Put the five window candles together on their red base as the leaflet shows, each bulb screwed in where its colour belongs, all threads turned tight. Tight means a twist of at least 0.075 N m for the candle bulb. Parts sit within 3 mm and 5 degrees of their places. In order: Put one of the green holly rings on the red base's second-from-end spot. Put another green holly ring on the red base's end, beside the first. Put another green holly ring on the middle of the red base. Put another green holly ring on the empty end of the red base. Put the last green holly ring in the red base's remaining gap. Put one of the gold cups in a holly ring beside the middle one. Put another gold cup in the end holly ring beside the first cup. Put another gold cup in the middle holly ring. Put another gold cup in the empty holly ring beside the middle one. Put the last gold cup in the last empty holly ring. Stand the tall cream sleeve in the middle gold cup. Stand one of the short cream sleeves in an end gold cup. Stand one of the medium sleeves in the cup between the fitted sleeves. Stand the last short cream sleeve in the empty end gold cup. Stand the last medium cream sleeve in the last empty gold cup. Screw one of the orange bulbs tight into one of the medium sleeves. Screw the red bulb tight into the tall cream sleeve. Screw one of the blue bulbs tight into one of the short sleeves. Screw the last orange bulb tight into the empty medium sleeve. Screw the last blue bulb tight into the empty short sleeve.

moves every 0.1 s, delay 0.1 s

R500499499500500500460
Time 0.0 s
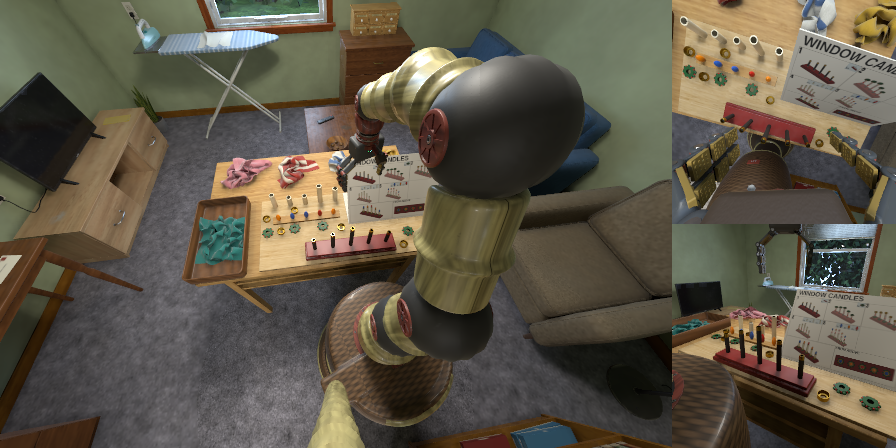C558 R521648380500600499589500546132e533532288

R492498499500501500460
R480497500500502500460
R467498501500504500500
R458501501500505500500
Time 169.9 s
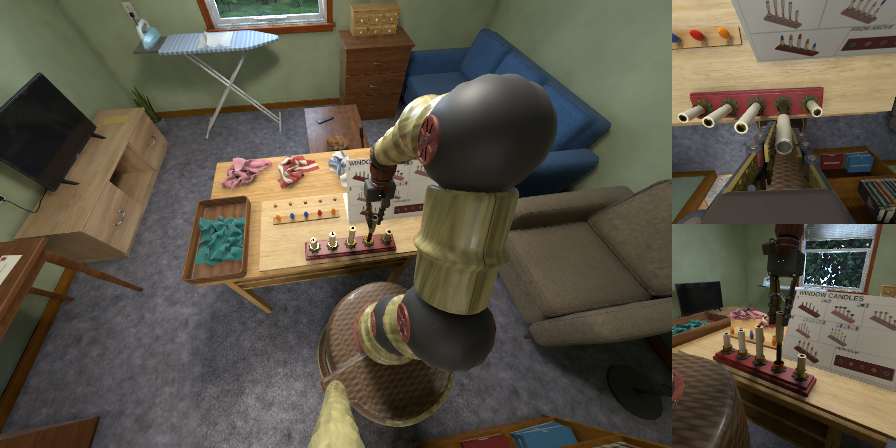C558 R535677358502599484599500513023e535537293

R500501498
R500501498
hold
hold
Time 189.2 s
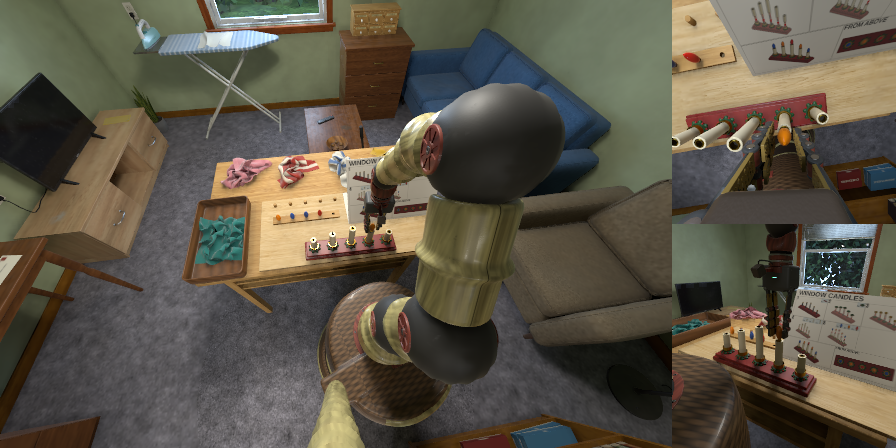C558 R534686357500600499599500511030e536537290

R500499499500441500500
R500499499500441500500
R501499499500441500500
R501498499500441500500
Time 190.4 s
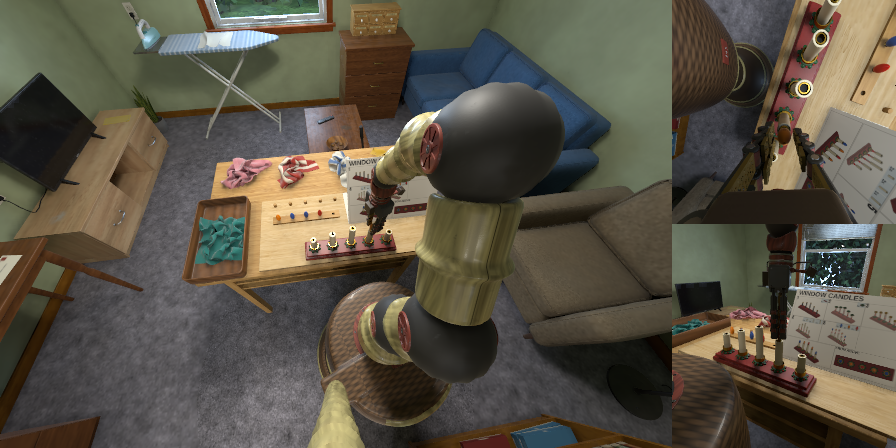C558 R535686357500600499450501586030e535537290

R500499499500500500500
hold
R500499500
hold
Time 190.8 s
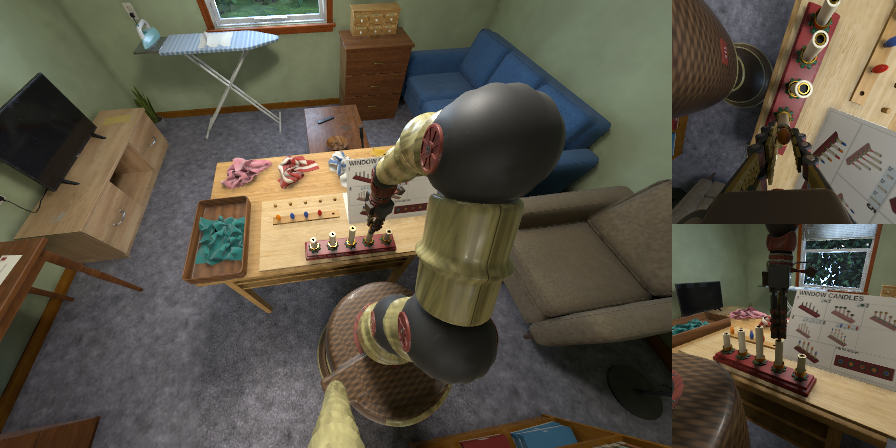C558 R534686358500600499449501586020e535537290

R501498499500504500500
R501499499500523500493
R501499499500545500500
R501499499500557500500
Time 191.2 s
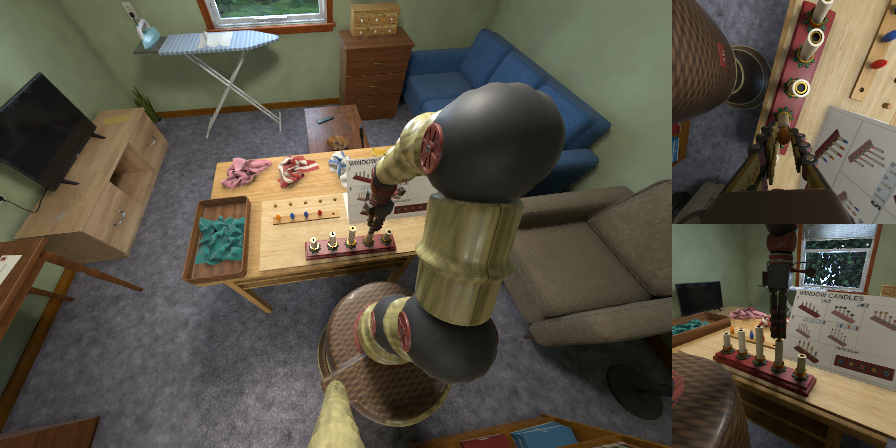C558 R535686358500600499460501592020e536537290

R501499499500559500500
R501499499500559500500
R500499499500559500500
R500499499500559500500
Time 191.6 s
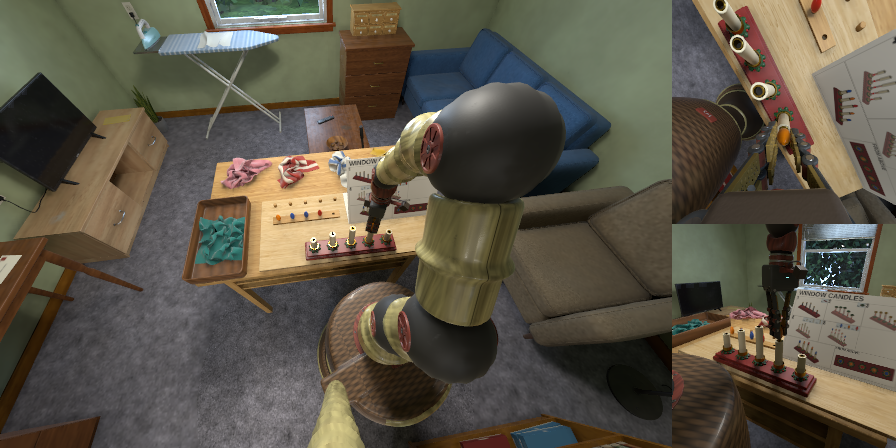C558 R535686358500600499539501592020e536537290

R500499499500559500504
R500499498500560500500
R500499498500560500500
R500499498500559500500
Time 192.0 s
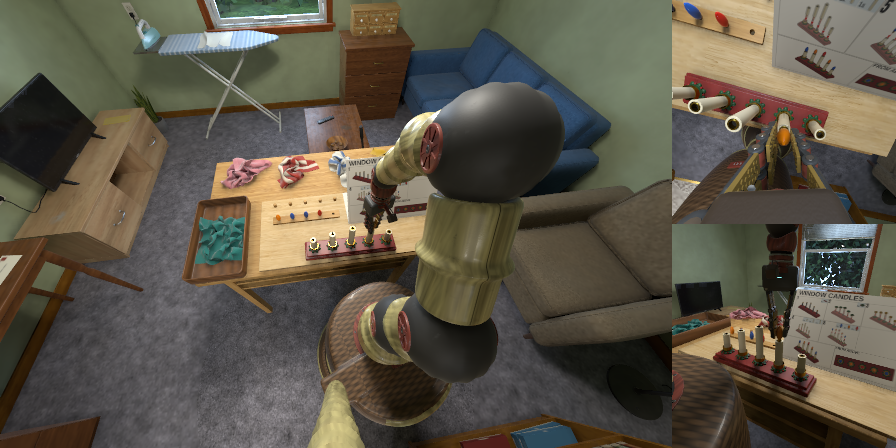C558 R534686358500600499594500533020e535537290

R500499499500559500500
R500499499500559500500
R500499499500560500500
R500499499500560500500
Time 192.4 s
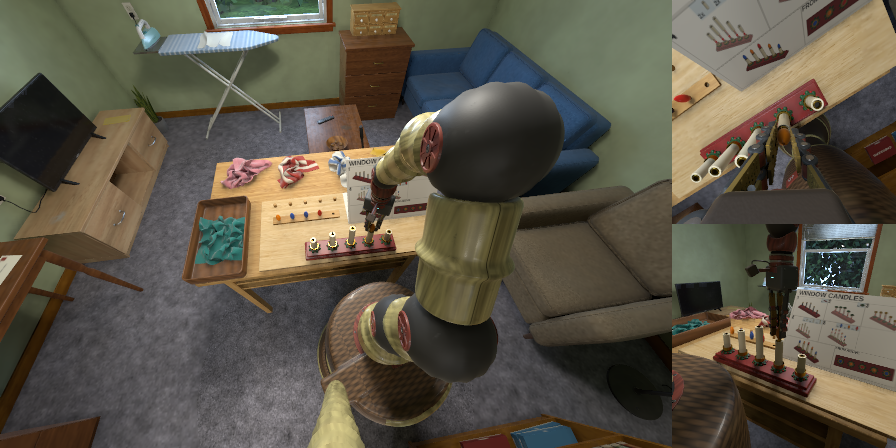C558 R535687358500600499588500453020e535537290

R500499499500559500500
R499499499500559500500
R499499499500559500500
R499499499500559500500
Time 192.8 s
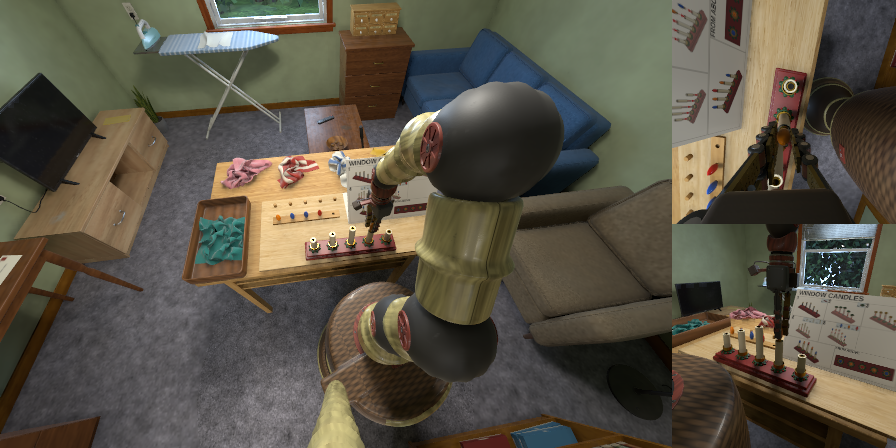C558 R535687358500600499524499403020e535537291

R500499499500560500500
R500499499500560500500
R500499499500559500500
R500499500500559500500
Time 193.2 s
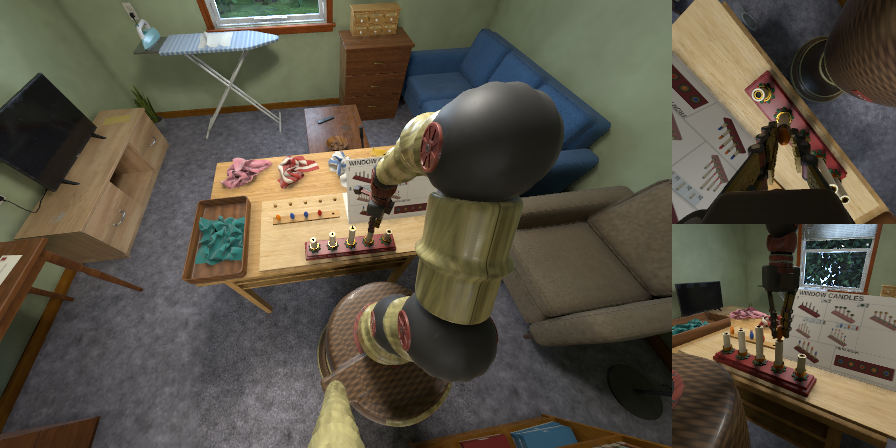C558 R535687358500600499444499417020e535537291

R500499500500556500500
R500499500500536500500
R500499500500515500500
hold
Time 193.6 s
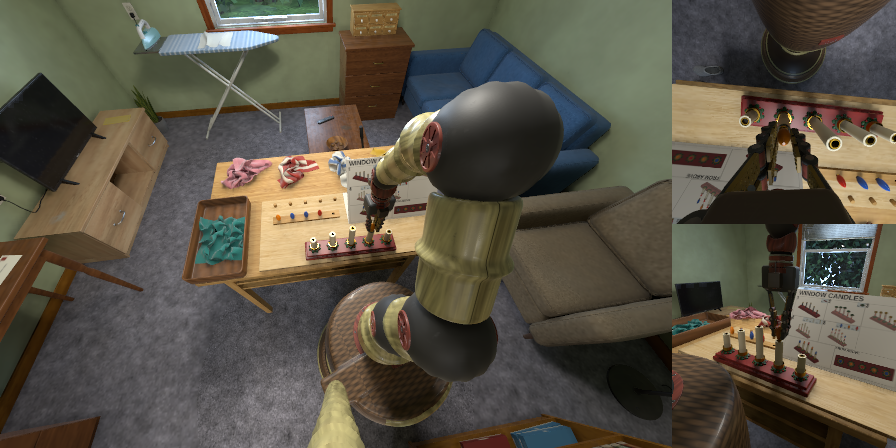C558 R535687358500600499403500475020e535537291

hold
R500499500501499500510
R500499500501499500509
hold
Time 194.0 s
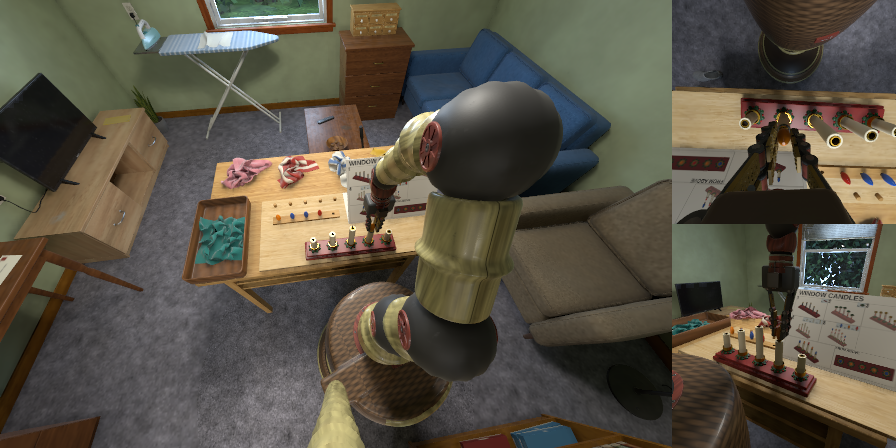C558 R534687358500600499403500477020e535537291

hold
hold
hold
R501498498500496500500
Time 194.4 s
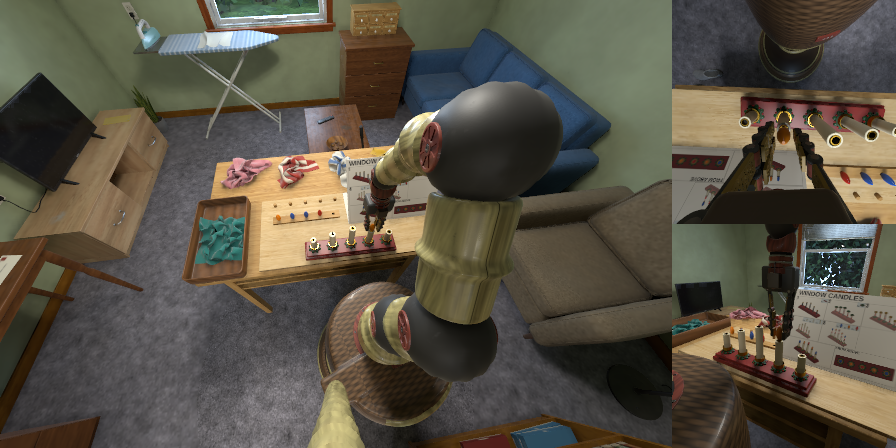C558 R534687358500600500403500477029e535537290

R501498498500477500500
R500498499500456500500
R500499499500443500500
R500499499500441500500
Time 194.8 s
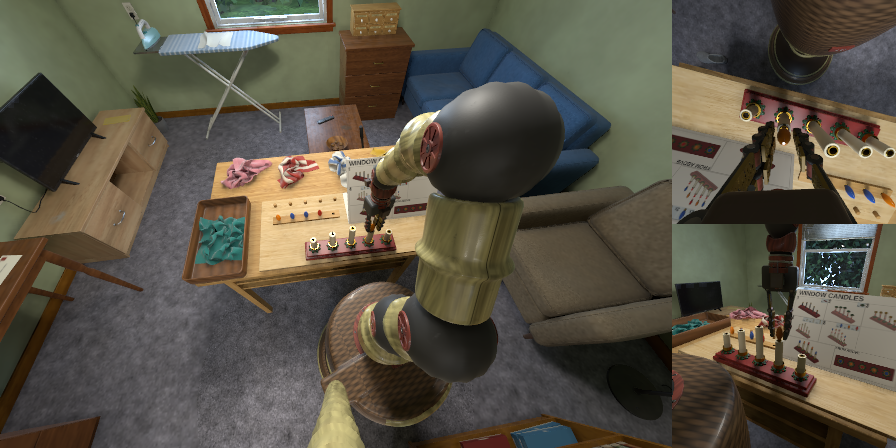C558 R534687358500600500414500449029e535537290

R501499499500441500500
R501498499500441500500
R501498499500440500500
R500498499500440500500
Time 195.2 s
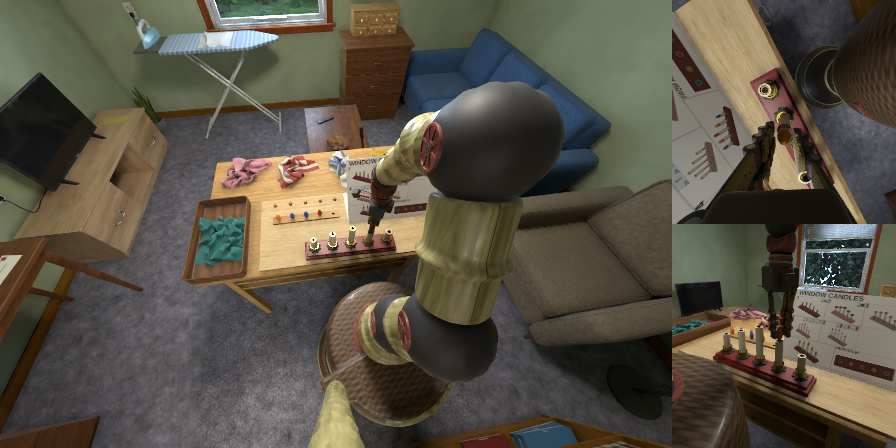C558 R535687358500600500480500402029e536537290

R500499499500441500500
R500499499500441500500
R500499499500441500500
R501498499500441500500
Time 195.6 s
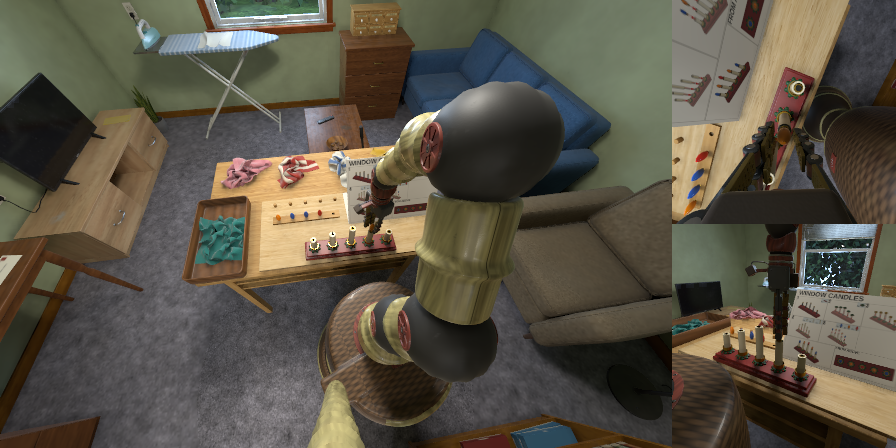C558 R534687358500600500559500420029e535537290

R501498499500441500500
R501498499500440500500
R500499499500440500500
R500499499500441500500
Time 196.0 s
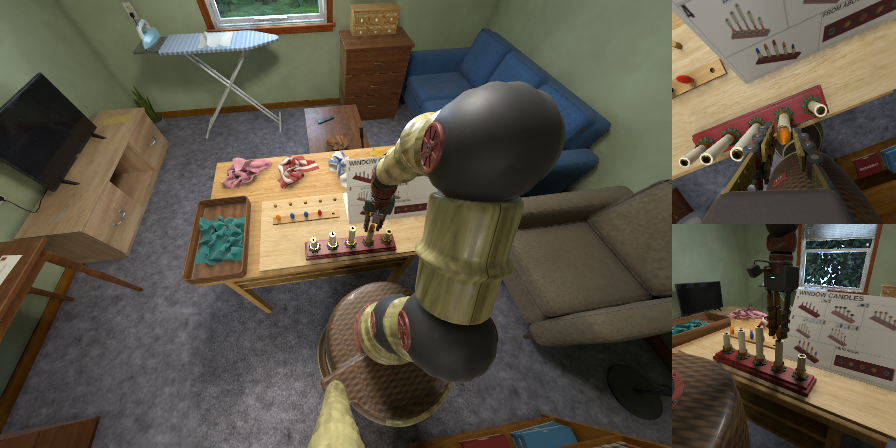C558 R535687357500600499599500490029e536537290

R500499499500441500500
R500498499500441500500
R500498499500441500500
R501498499501441500500
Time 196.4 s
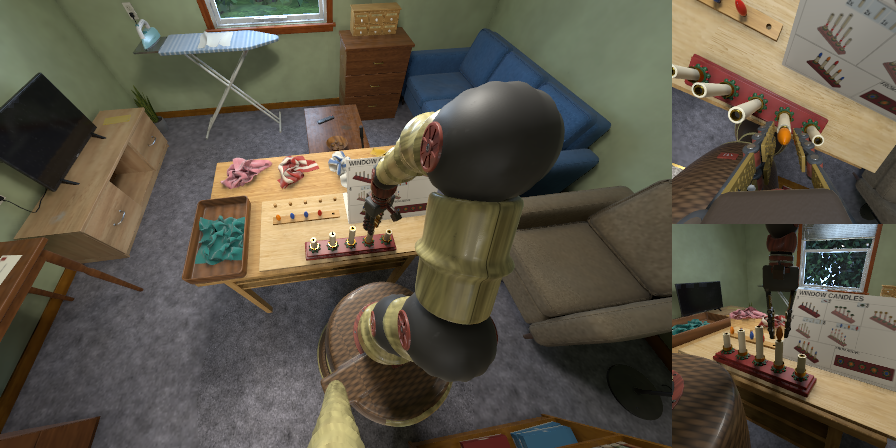C558 R534687357500600499574501567029e536537290

R501499499501441500500
R500499499500440500500
R500499499500440500500
R500498500500445500500
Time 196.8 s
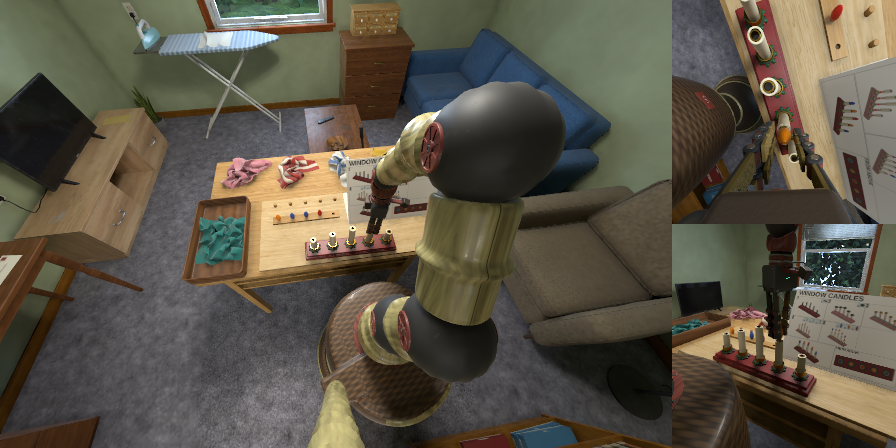C558 R534687357500600499500501600029e535537290

R501498499500464500500
hold
hold
R500499499501500500485
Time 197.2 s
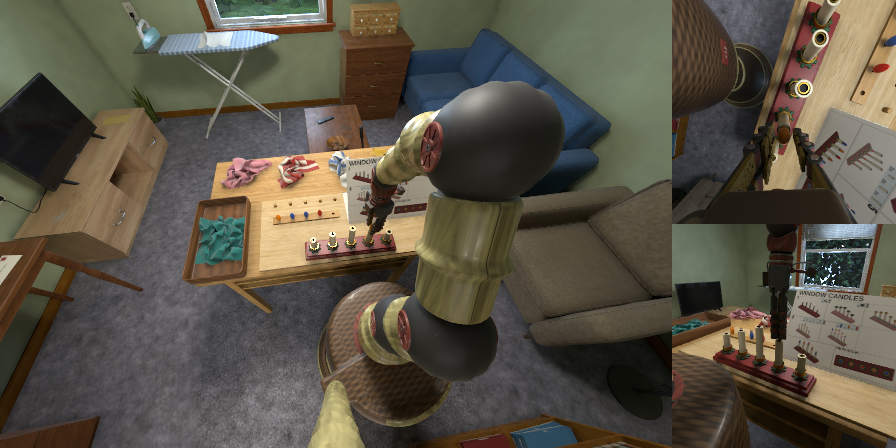C558 R535686357500600499449501586029e536537290

hold
R500499499500500500500
hold
hold
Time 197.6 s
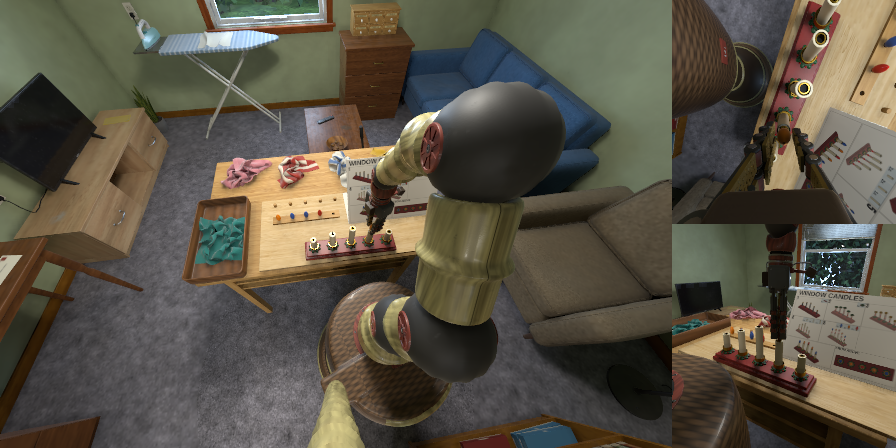C558 R534687358500600500449500586024e535537290

hold
R501498499500504500500
R501498499500523500493
R501499499500545500500
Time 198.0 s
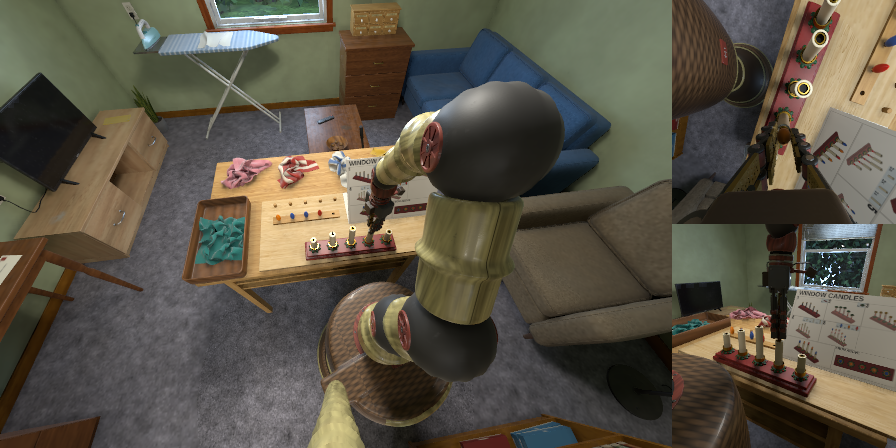C558 R534687358500600499451501587020e536537290

R501499499500557500500
R501499499500559500500
R500499499500559500500
R500499499500559500500
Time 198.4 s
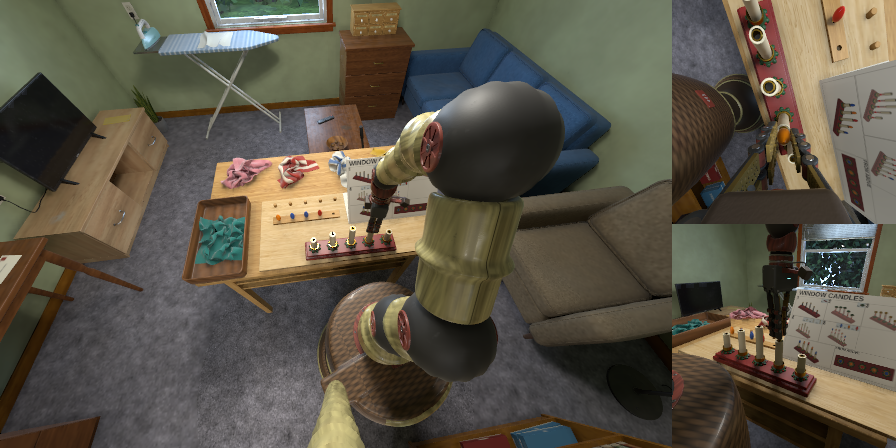C558 R535687358500600499519501598020e536537290

R500499499500559500500
R500499499500559500500
R500499499500560500504
R500499498500560500500
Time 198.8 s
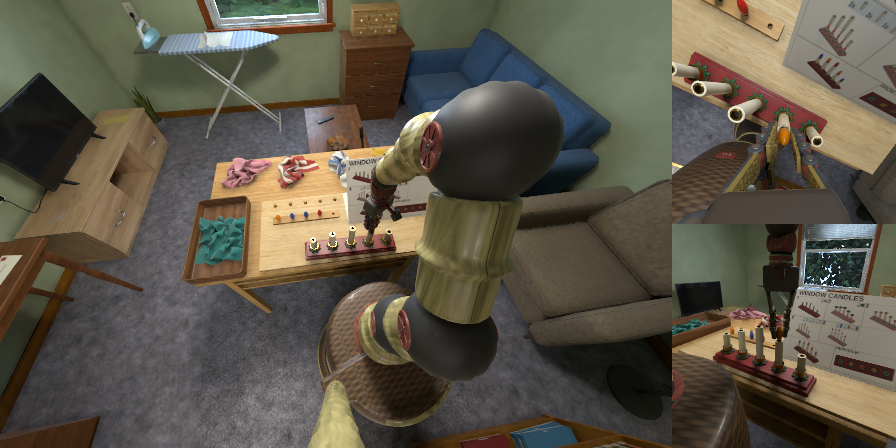C558 R534687358500600499585500552020e535537291

R500499498500559500500
R500499499500559500500
R500499499500559500500
R500499499500560500500
